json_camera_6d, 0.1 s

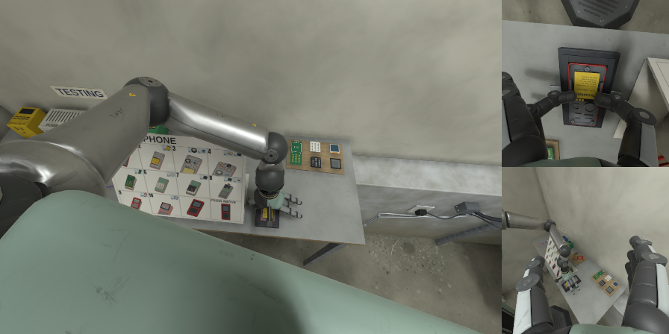R 386 -45 256, -71 -52 47, 69 -64 35, 126, tips 0 -75 145, 23 74 147, 0 74 147, -23 74 147. L 59 139 764, 5 50 86, -99 -6 9, 23, tips 0 21 128, 23 -103 129, 0 -20 130, -23 -103 129. Base. Head 19 60. Camera 753, 0 -50 -87
{"right": {"position": [0.386, -0.045, 0.256], "rotation": [-0.122, -0.574, -0.810, 0.690, -0.636, 0.347], "gripper": 0.126, "thumb": [0.000, -0.075, 0.145], "index": [0.023, 0.074, 0.147], "middle": [0.000, 0.074, 0.147], "ring": [-0.023, 0.074, 0.147]}, "left": {"position": [0.059, 0.139, 0.764], "rotation": [-0.096, 0.862, -0.498, -0.994, -0.059, 0.089], "gripper": 0.023, "thumb": [0.000, 0.021, 0.128], "index": [0.023, -0.103, 0.129], "middle": [0.000, -0.020, 0.130], "ring": [-0.023, -0.103, 0.129]}, "base": [0.000, 0.000, 0.000], "head": [0.330, 1.046]}

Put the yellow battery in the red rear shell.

{"right": {"position": [0.387, -0.045, 0.256], "rotation": [-0.123, -0.574, -0.810, 0.690, -0.636, 0.346], "gripper": 0.126, "thumb": [0.000, -0.075, 0.145], "index": [0.023, 0.074, 0.147], "middle": [0.000, 0.074, 0.147], "ring": [-0.023, 0.074, 0.147]}, "left": {"position": [0.059, 0.139, 0.765], "rotation": [-0.096, 0.862, -0.498, -0.994, -0.058, 0.090], "gripper": 0.028, "thumb": [0.000, 0.025, 0.129], "index": [0.023, -0.103, 0.129], "middle": [0.000, -0.024, 0.130], "ring": [-0.023, -0.103, 0.129]}, "base": [0.000, 0.000, 0.000], "head": [0.329, 1.045]}
